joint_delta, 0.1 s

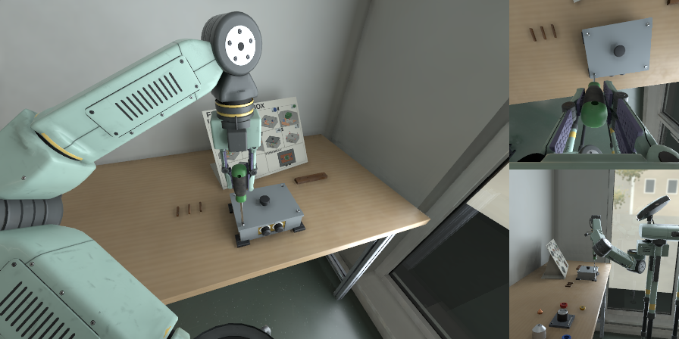R joints -52 112 51 115 51 112 -70, 541 -73 232, 0 0 -100, -15 -99 0, 31. Torso joints 598. Base. Head -16 37. Camera 239 -23 491, 77 -21 -61, -27 -96 0

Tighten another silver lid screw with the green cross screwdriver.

R506492500504505503798469 B500500500 E500500
